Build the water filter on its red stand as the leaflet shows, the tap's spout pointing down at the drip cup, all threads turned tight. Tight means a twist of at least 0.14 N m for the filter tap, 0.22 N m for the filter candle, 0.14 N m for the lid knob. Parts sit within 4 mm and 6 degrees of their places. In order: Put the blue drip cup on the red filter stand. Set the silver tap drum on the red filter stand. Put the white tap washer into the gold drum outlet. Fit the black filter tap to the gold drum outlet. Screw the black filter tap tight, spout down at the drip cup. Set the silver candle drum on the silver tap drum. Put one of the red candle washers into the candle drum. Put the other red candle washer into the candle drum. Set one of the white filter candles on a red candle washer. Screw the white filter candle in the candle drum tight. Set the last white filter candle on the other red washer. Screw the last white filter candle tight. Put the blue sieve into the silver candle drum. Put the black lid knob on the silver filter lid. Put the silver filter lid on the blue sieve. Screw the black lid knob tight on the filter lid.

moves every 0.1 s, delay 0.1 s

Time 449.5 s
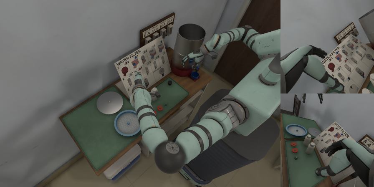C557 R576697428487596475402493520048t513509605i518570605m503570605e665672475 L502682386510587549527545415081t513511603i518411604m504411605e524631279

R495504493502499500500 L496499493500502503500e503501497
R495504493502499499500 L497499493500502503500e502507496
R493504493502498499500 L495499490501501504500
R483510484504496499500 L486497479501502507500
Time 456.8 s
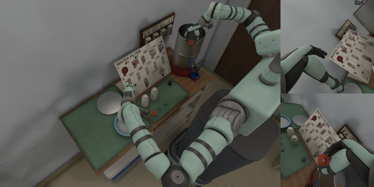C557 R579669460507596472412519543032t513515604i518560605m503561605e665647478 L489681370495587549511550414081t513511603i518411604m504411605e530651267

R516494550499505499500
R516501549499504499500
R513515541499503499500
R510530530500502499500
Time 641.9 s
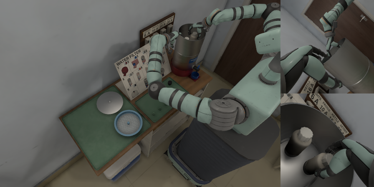C557 R594688495500600500429500571051t513508605i517571605m503572605e685634475 L557678464541582540442557443044t513499601i513421603m506464563e520673362

R499468497t500499500i500501500m500499500 L472498459499489495500t500489491i500510490
R499467495i500501500 L475503463498486493500t501490496i501510495e482506452
R496470489500499500500 L478506467498484492500t500498500i500501500e486504453
R493475482 L481508469498484492500t500502500i500499500e489502454
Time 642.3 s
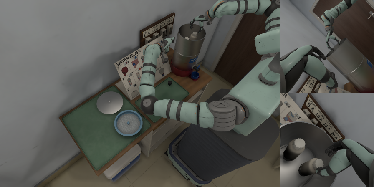C557 R593675494500600500429500571049t513509605i517571605m503570605e685628473 L545678448539579546458560432023t513486591i513435592m506464562e511675340

R490483476500499500500 L482508470498484492500t500497499i500504500
R488491471500498500500 L482507470498484492500t501490497i501510497m500500499
R487496468500498500500 L481507470498484492500t502482494i503517493m500500497
R487499467500498500500 L481508470498484492500t500503500i500501500m500500499
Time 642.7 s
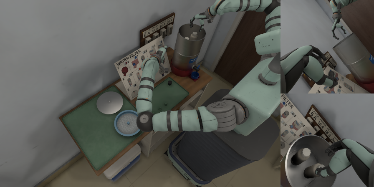C557 R588669483500600500427500569049t513508605i517571605m503570605e680625473 L537682435536576554485562423016t514481590i514441591m506464562e509672320

R487500467500498500500 L482508470498484493500t500504501m500500501
R487500467500498500500 L482507471498484493500
R487502467500497500500 L483507471498484492500t500502501
R488505468500497500500e479494499 L485507471498485492500
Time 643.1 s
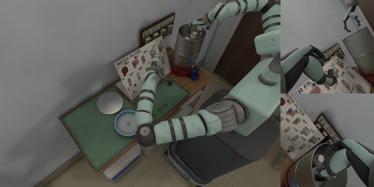C557 R582670468500600500425500567049t513508605i517571605m503570605e671623473 L528686422531574560512560421017t514482590i514440591m506464562e510665303

R489510469499497501500 L484507472498484493500
R491514472499497500500 L482507472498483493500
R493520476500496500500 L482507471498483492500
R495525479500496500500 L482507471498483492500
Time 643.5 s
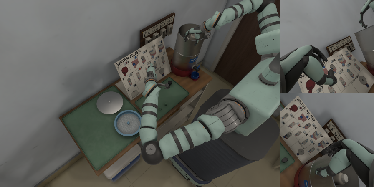C557 R577675455500600500422500563049t513508605i517571605m503570605e662623473 L520689409524572565538555425018t514482590i514439591m506464562e518675288

R498529484500496500500 L482508472498483493500
R500532489500496501500 L482508472498483493500
R501533492500496501500 L482509473498483492500
R502533492500495500500 L483510474498483492500
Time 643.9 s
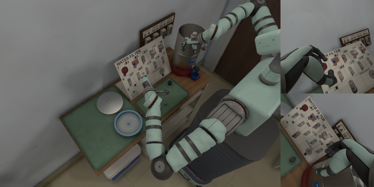C557 R576689449500600501419500558049t513508605i517571605m503570605e657631475 L511693396515572568562547437018t514482590i514439591m506464562e527682278

R501533492500495500500 L484512474498483493500
R501533492499496500500 L484515475498483493500
R500533492499497500500 L484518476498483492500
R498533493500497501500 L484519477497483492500
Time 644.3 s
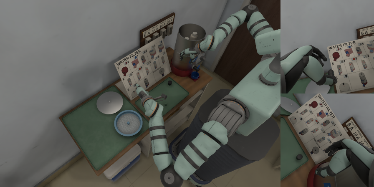C557 R576705445501600500415501552049t513508605i517571605m503570605e654642476 L503700385506572569581537454018t514482590i514439591m506464562e537690272

R495533495500496501500 L485522478497483492500
R493533497500497500500 L486525479498484492500
R491532498500498500500 L487528481498484493500
R489531499500498501500e488521496 L488531482498483493500
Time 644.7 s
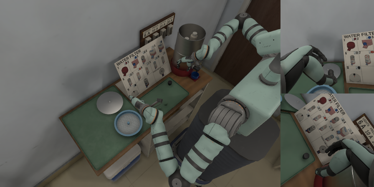C557 R573720443501600500412501548049t513508605i517571605m503570605e649655475 L496710375498574567594525475018t514482590i514439591m506464562e546698271

R487530500e487521495 L488534483498483492500
R485528502 L489536484497483492500
R484525503 L490538485497483493500
R485522503501499500500 L490539486497483493500e518521515
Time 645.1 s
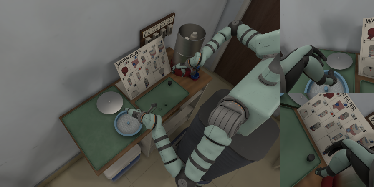C557 R566734444500600500412500547050t513508605i517571605m503570605e643664473 L490727367490577563599513499018t514482590i514439591m506464562e555709276

R487519503 L490538487498485493500
R488516502500500501500 L491535488498486494500
R490515502 L493529490498487495500
R491512502 L495522492498490496500
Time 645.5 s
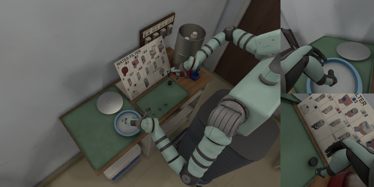C557 R560743445500600500411500547050t513508605i517571605m503570605e639670469 L485744361485580558598503522018t514482590i514439591m506464562e561717283

R495507501 L497513495499494497500
hold
L501498499
hold
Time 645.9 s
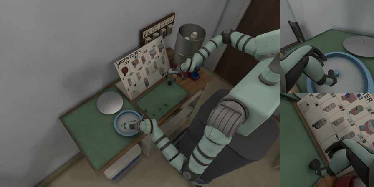C557 R557746445500600500412500547050t513508605i517571605m503570605e638671468 L484749360483581556596499529018t514482590i514439591m506464562e562718285

hold
hold
R501499501 L501498501
R502499502 L501498502
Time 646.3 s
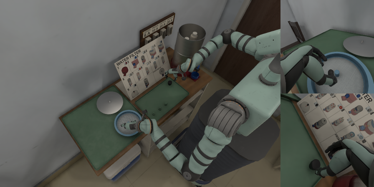C557 R557746445500600500412500547050t513508605i517571605m503570605e638671468 L484749360483581556596499529018t514482590i514439591m506464562e562718285

hold
L502498500
hold
hold
R501507499 L500510504
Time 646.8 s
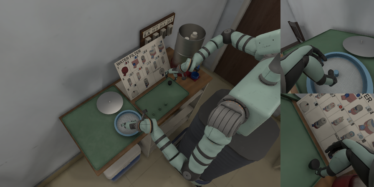C557 R558746446500600500412500547050t513508605i517571605m503570605e638671468 L484749360483581556596499529018t514482590i514439591m506464562e562718285

R501517499 L499521507e499505509
R501520500 L498525508500499501500e499505511
R502519499 L499524508
R502514499 L500519507
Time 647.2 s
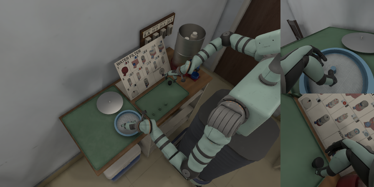C557 R557753446500600500411500547050t513508605i517571605m503570605e638677466 L483759363482581556595500530018t514482590i514439591m506464562e562721290

R502510500 L500513504
R501504500 L500505502
R501501499
hold
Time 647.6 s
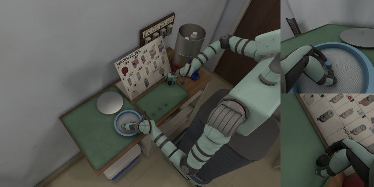C557 R558758446500600500411500547050t513508605i517571605m503570605e638679465 L482764365482581556595500530018t514482590i514439591m506464562e562721292

hold
R501498501t500503500i500497500m500497500 Lt500497500i500502500
Rt500505500i500495500m500495500 L501500500t500495500i500505500
hold
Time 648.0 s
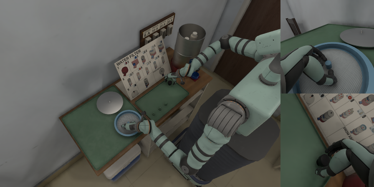C557 R558758446500600500412500547045t513510605i517569605m503568605e638679465 L482764365482581556595500530015t514480590i514441591m506464562e562721292

Rt500504500i500495500m500495500 Li500504500
R500499500t500504500i500495500m500495500 Li501504500
Rt500504500i500495500m500495500e497497500 Lt500498500i501504500
Rt500504500i500495500m500495500 Lt500498500i501504500
